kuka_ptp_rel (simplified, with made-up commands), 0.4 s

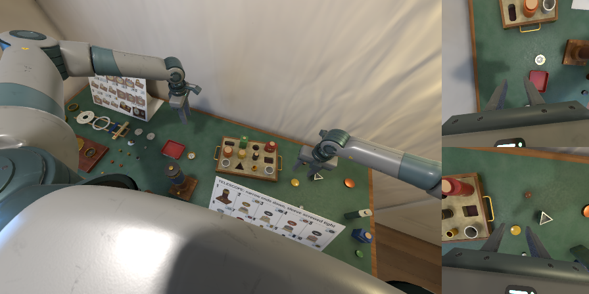R joints 62 44 -96 106 -117 72 -108, 513 -236 85, 0 0 -100, -8 -100 0, 57. L joints 81 56 -106 104 79 -68 -30, 557 359 178, 0 0 -100, -99 -17 0, 45. Torso joints 885. Base. Camera 119 23 813, 46 17 -87, 34 -94 0

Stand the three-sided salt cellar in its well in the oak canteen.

R: PTP_REL {A1 -0.12, A2 5.31, A3 0.29, A4 -5.42, A5 3.57, A6 -4.19, A7 -12.47}
